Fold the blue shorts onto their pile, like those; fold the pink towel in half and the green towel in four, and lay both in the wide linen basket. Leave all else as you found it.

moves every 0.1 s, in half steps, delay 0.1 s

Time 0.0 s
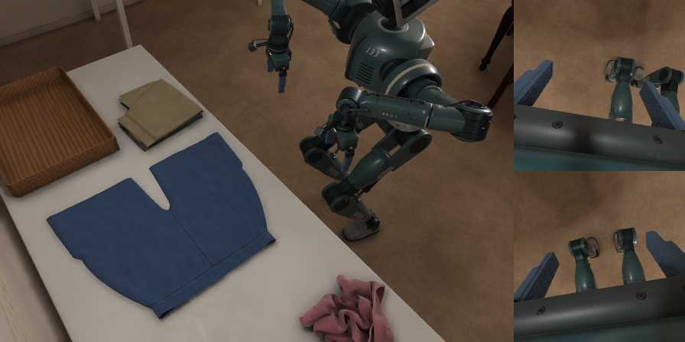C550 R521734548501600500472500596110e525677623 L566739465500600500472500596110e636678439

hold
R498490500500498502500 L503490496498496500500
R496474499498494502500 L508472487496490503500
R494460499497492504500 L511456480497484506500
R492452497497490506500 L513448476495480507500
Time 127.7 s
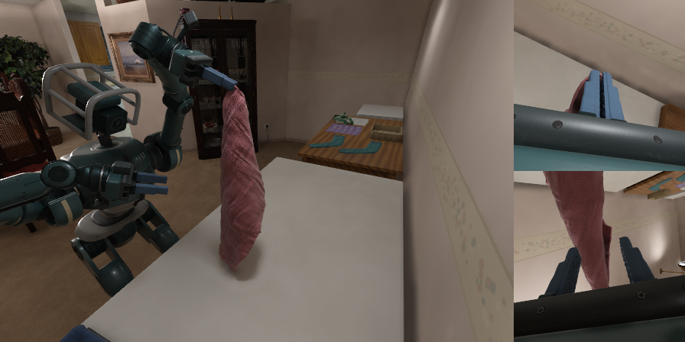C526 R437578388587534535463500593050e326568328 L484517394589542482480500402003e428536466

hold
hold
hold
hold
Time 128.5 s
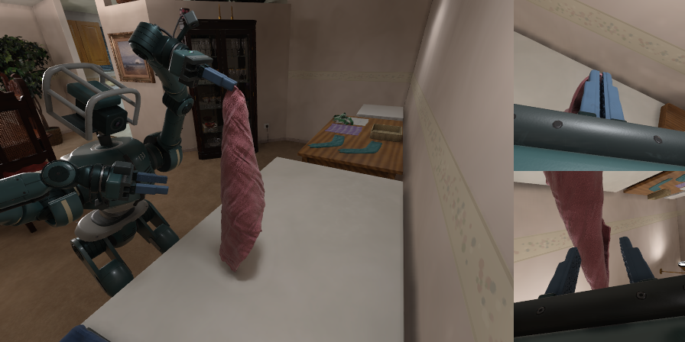C526 R437578388587534535463500593050e327568328 L484517394589542482480500402003e428536466

R518498516500502500500
R526498518500502500500
R531498521500504500500
R536498527500504500500
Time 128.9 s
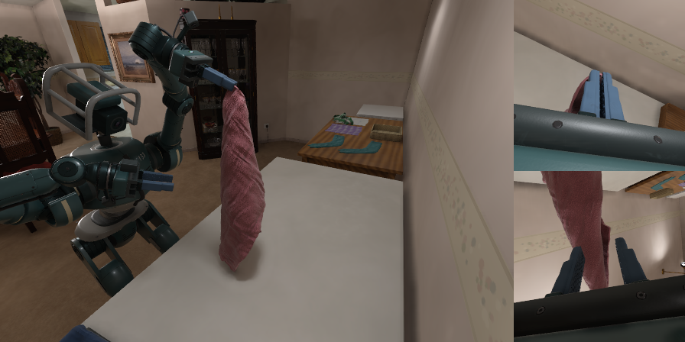C526 R441578390588534534464500593040e331564329 L484517394589542482480500402003e428536466

R539496530500504500500
R543496531500506500500
R543498531500506500500e554470522
R543496533501506498500e554474522
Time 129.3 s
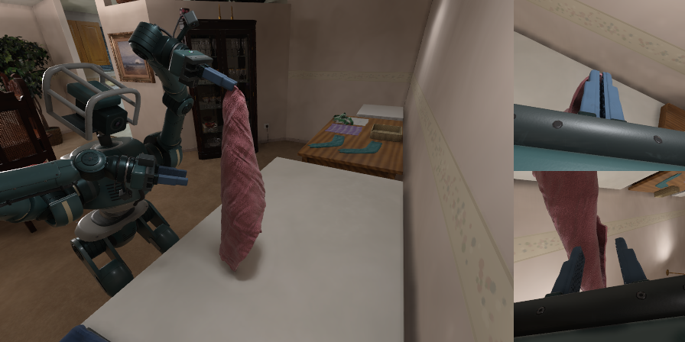C526 R449577396589535531467500595040e342558333 L484517394589542482480500402003e428536466

R539496530e552480521
R536498527500504500500e548484520
R533498524500504500500e542488520
R527498522500504500500e536490519
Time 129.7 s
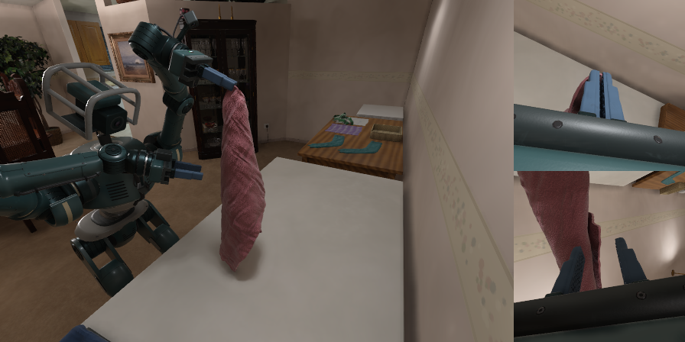C526 R459577404590535527471500596040e355553338 L484517394589542482480500402003e428536466

R522498517e527494514
R516498511e518496509
R509498505e509498505
Re503498503
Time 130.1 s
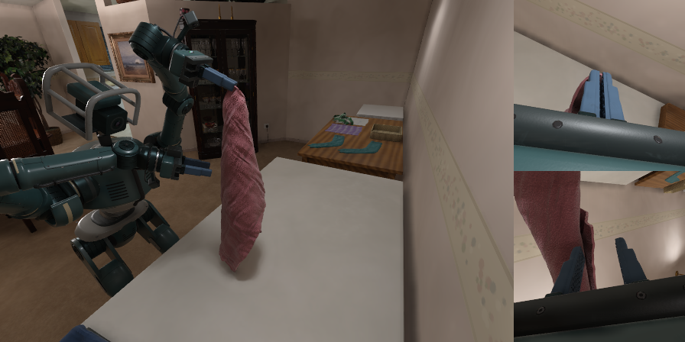C526 R463576406590535526473500596040e359552341 L484517394589542482480500402003e428536466

hold
hold
R507504498
R515508498
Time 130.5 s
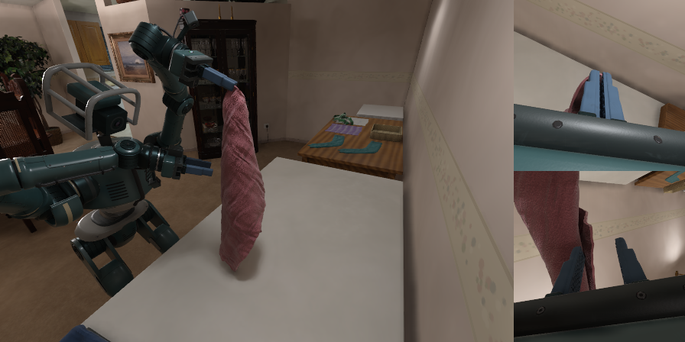C526 R463576407590534526472500596040e359551341 L484517394589542482480500402003e428536466

R523512498
R527514501
R530516504
R534516505
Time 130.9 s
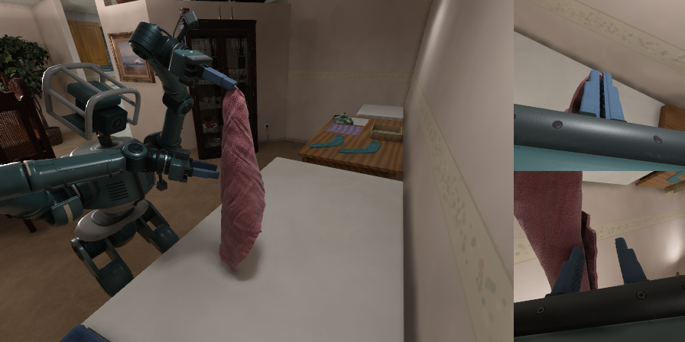C526 R469579407590534526472500596040e365553342 L484517394589542482480500402003e428536466

R533514507
R529512506e526502511
R526508505e521500512
R521508506500502500496e520504510
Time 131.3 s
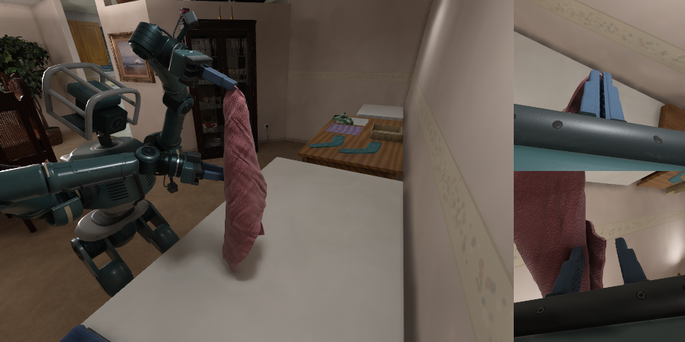C526 R476582408590534526472500596040e371554344 L484517394589542482480500402003e428536466

R515506504e515504506
R512502501500500500485e510504503
R507500498e502502501
R503502497500500500486
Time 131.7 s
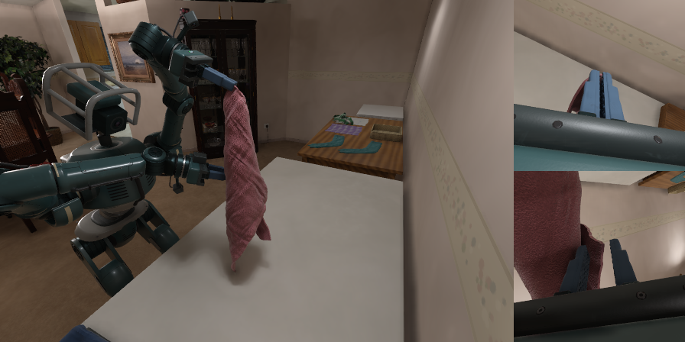C526 R478583408590535525473500596024e373555345 L484517394589542482480500402003e428536466

hold
R499500496500500500492
R499500498500500500493
R501500498
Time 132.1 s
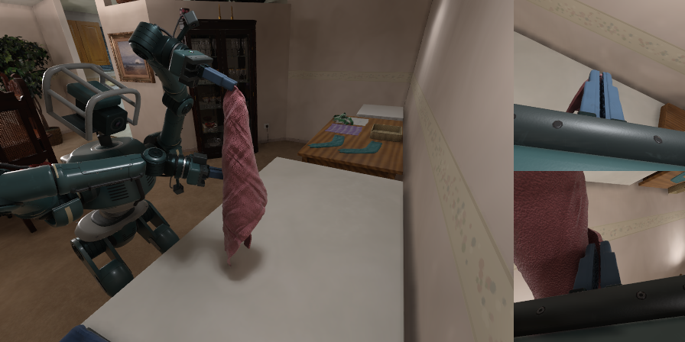C526 R478583408590535525473500596003e373555345 L484517394589542482480500402003e427537465

hold
hold
hold
hold
